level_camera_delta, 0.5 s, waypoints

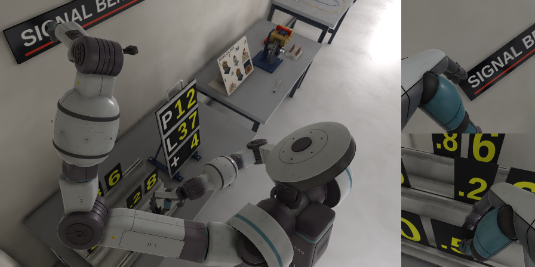R -56 1369 618, -24 91 -35, -83 0 56, 14, tips 21 40 153, 29 75 155, 5 74 154. L -305 549 703, -34 87 36, 59 49 -64, 119, tips 21 14 152, 30 -130 154, 6 -130 154. Camera 1511, 9 77 63, 99 -11 0

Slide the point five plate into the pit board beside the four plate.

R501504500500500500486t500508500i500490500m500491500 L500500500
